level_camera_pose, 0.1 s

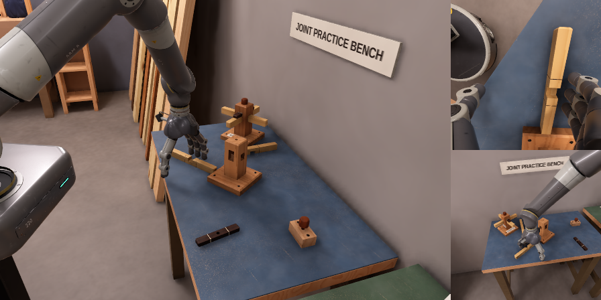R -134 595 959, 0 100 -1, 60 1 80, 139, tips 0 -83 176, 30 80 178, 0 80 178, -30 80 178. Camera 631, 1 50 87, 100 -2 0
R467649490500600499560501580139t500500500i500500500m500500500r500500500

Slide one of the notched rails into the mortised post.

R467645490500600499560501580140i500500499r500500501
